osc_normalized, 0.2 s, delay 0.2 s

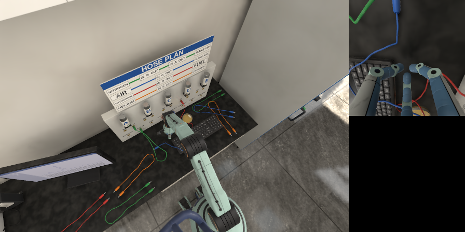R 561 -51 42, -9 6 -99, 88 -46 -11, 14, tips 0 -16 146, 12 8 146, -12 8 146. Base. Camera 168 169 1216, 39 -26 -89, -54 -84 1

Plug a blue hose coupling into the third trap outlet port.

[-0.043, 0.027, 0.071, 0.095, 0.061, -0.160, 0.56, 0.000, 0.000, 0.000, 0.000, 0.000, 0.000, 0.000, 0.000, 0.000, 0.000, 0.000, 0.000]
